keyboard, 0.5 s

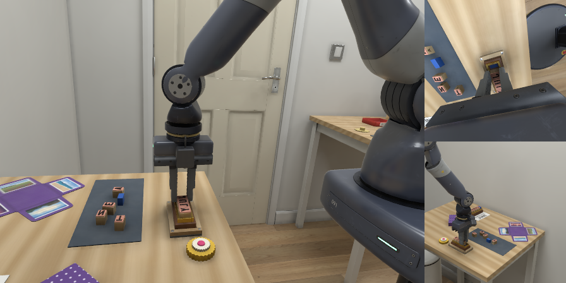R -45 275 508, 1 100 0, 98 -1 21, 21. Camera 322, 2 30 95, 100 -6 0

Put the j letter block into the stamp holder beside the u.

> s1 z11
